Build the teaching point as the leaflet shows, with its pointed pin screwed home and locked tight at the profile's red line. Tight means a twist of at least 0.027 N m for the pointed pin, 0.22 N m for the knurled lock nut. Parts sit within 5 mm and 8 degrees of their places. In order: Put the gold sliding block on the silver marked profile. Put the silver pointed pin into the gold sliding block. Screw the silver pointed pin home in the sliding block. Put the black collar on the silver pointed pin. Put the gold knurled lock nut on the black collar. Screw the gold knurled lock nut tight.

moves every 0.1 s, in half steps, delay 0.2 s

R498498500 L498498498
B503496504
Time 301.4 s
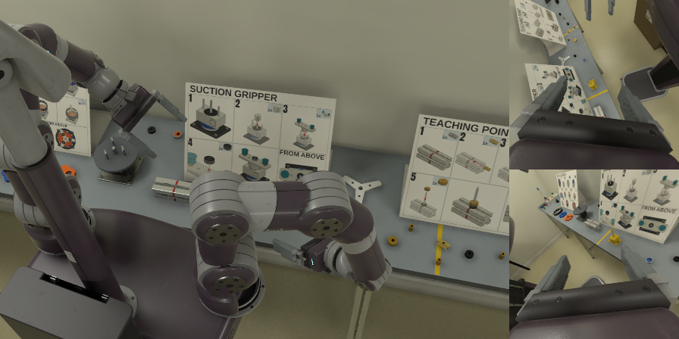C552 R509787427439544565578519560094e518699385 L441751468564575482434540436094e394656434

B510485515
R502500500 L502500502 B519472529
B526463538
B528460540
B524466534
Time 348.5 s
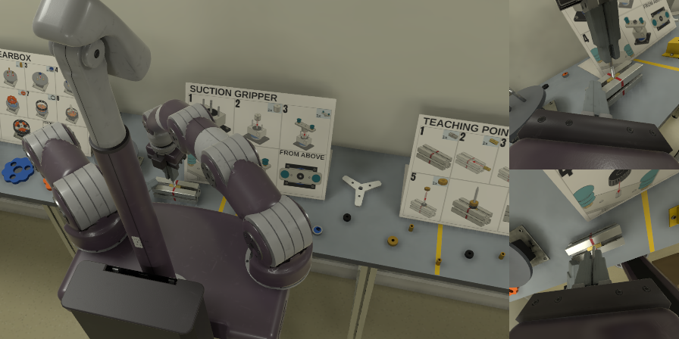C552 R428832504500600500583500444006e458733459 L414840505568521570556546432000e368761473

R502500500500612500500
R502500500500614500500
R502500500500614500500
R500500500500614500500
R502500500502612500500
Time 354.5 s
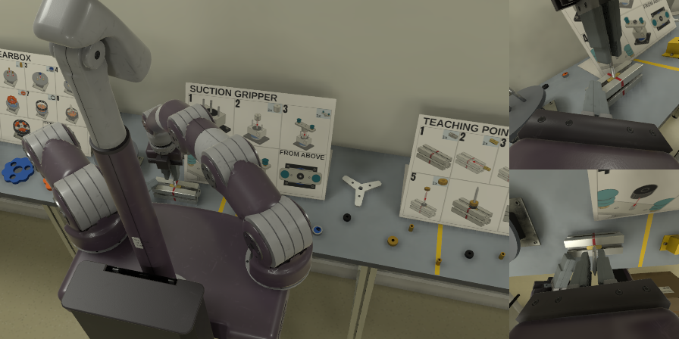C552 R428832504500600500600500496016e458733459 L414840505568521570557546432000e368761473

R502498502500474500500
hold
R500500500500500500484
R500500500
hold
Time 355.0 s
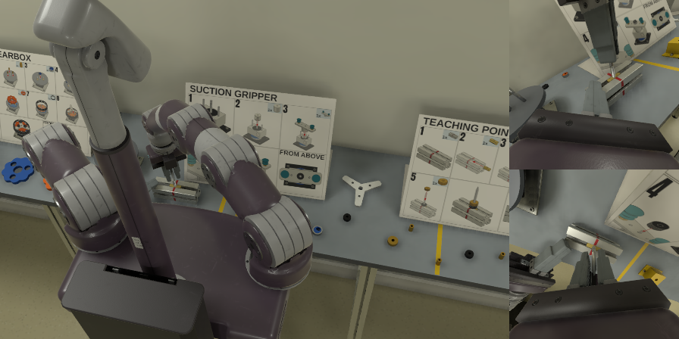C552 R428832504501600500593499536015e458733459 L414840505568521570557546432000e368761473

hold
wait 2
R502500500500546500500
R502500500500594500500
R502500500500614500500
R500500502500612500500
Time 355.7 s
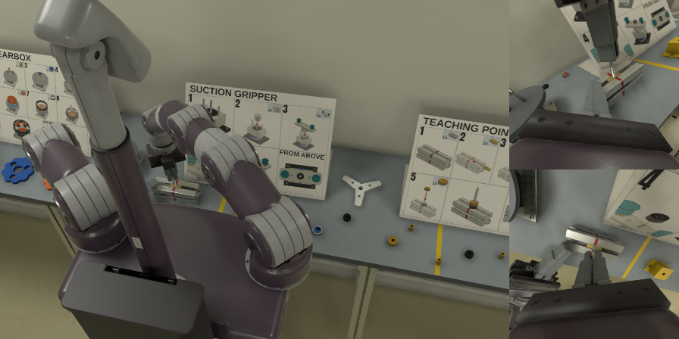C552 R428832504500600500599500514006e458733459 L414840505568521570557546432000e368761473

R500500502502614500500
R500500500502616500500
R502500500502616500500
R502500500500614500500
R502500502500614500500
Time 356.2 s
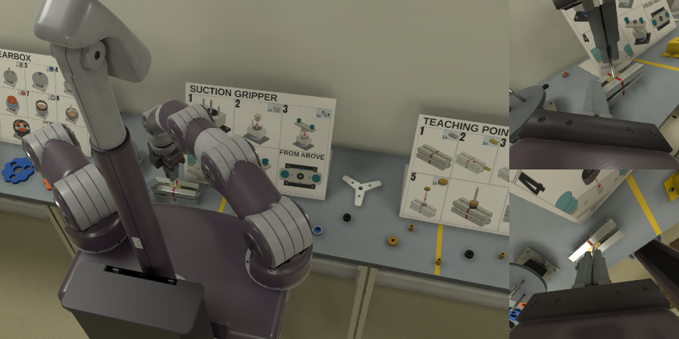C552 R428832504500600500562500422006e458733459 L414840505568521570557546432000e368761473

R500500502500614500500
R500500500500614500500
R500500500502614502500
R502500500502614500500
R502500500500614500500
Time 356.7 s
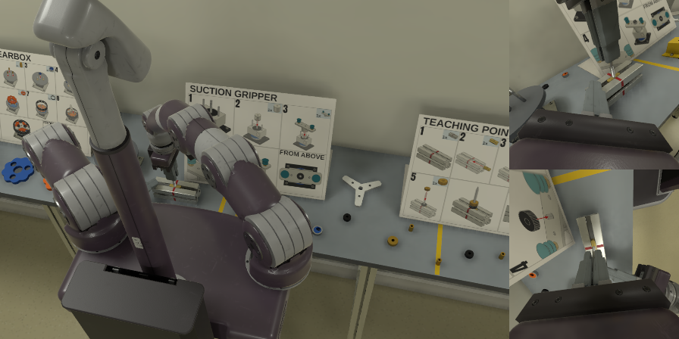C552 R428833504500600500464500407006e458733459 L414840505568521570557546432000e368761473

R502500502500614500500e504506497
R502500502500614502500
R500500502500614502500
R500500500500614500500
R500500500502614500500
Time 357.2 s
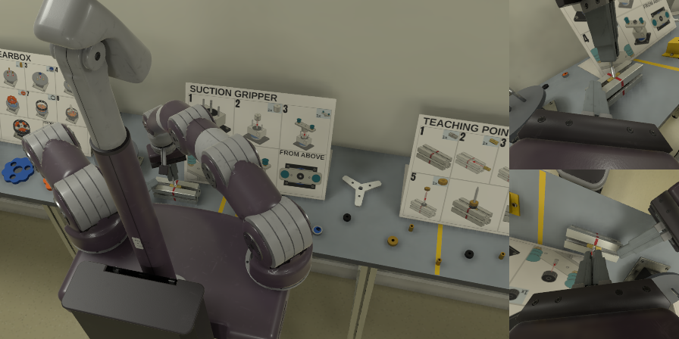C552 R428833504500600500401500484006e458733458 L414840505568521570557546432000e367761473

R502500500502612500500
R502500502500614500500
R502500502500614500500
R500500502502614500500
R500500500502614500500
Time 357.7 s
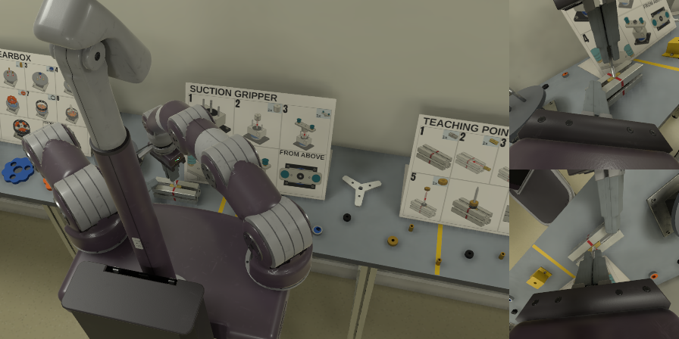C552 R428833504500600500436500577006e458733458 L414840505568521570557546432000e368761473

R500500500502614500500
R502500500502616500500
R502500502502614502500
R502500502500608502500
R502500500500568500500
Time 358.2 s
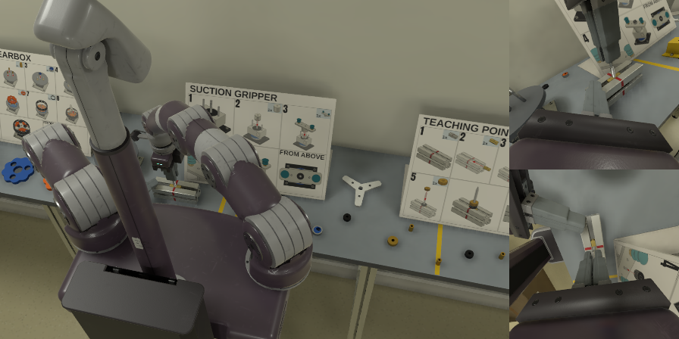C552 R428833504501600500534500594006e458734458 L414840505568521570557546432000e367761473

hold
R500500500
R500500500500500500500
hold
R502500500500500500510
hold
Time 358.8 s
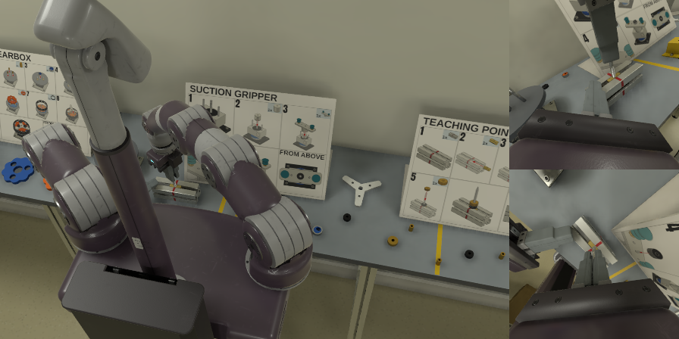C552 R428833504500600500568500573006e458733458 L414840505568521570557546432000e367761473

hold
hold
R500500502500492500500
R500500502500454500500
R502500500500412500500
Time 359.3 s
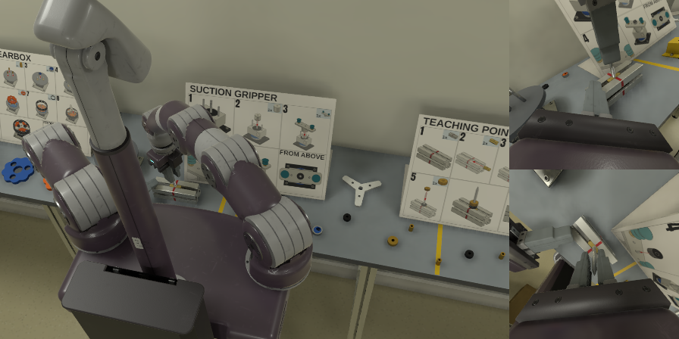C552 R428833504500600500567500574016e458733458 L414840505568521570557546432000e367761473

R502498500498392500500
R502498500498388500500
R500500500500386500500
R500500500500384500500
R502500500498384500500
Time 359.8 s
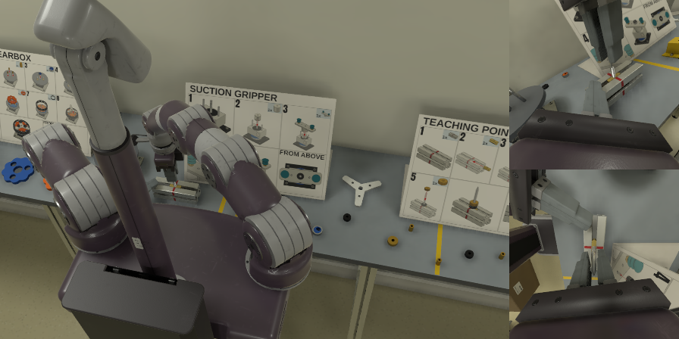C552 R428833504500600501482499598016e458733458 L414840505568521570557546432000e367761473

R502500500498386500500
R502500500500384500500
R500500500500386500500
R502500500498388500500
R502500502498386500500
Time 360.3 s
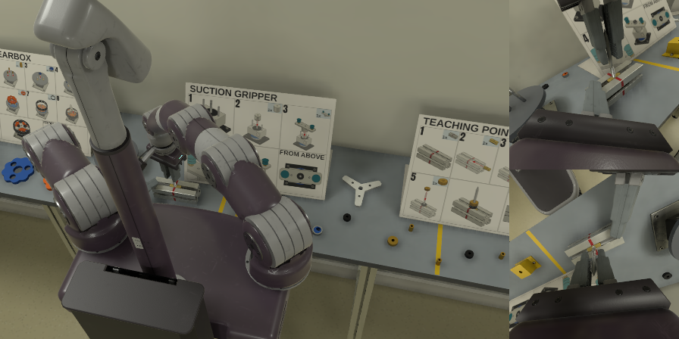C552 R428833504500600501410500543016e458733458 L414840505568521570557546432000e367761473

R502500502500386500500
R500498500500386500500
R500498500500384500500
R500500500500386500500
R502500500500386500500
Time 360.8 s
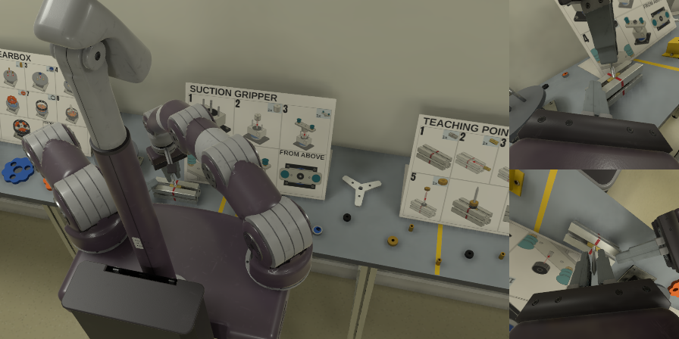C552 R428833504499600500424500435016e458733459 L414840505568521570557546432000e367761473

R502500500500386500500
R502500500500386500500
R500500500500386498500
R500498500500386498500
R500498502500386500500
